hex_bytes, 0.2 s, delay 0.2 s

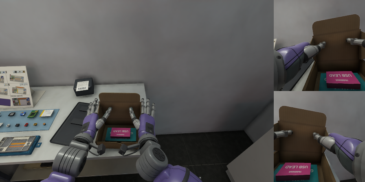R -2 478 340, -34 75 57, 34 -46 82, 49, tips 69 87 86, 32 145 94, 6 157 97, -23 148 93. L -136 480 342, 36 75 55, 31 46 -83, 49, tips 69 -87 87, 33 -146 93, 6 -157 97, -23 -148 93. Base. Camera 549, 0 65 76, 100 0 0

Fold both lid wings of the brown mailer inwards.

7BC75580874384676D7988008008008008067D88008008008008008007BD8AB7F58BA8558947AF8008008007F880E80E800800800800800800800800800
